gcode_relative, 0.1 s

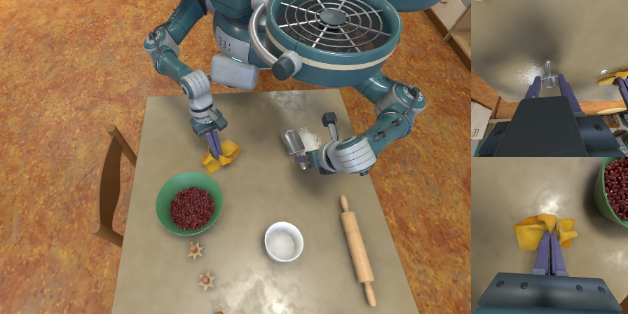R 328 116 600, 8 30 -95, 97 -26 0, 3. L 191 331 647, -28 -41 -87, 83 -56 0, 36. Camera 580 422 1249, -37 -34 -86, -67 74 0

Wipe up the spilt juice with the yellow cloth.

T1 G91 G1 X-2.0 Y-2.6 Z-0.1 A0.0 B0.0 C0.0 S0.0
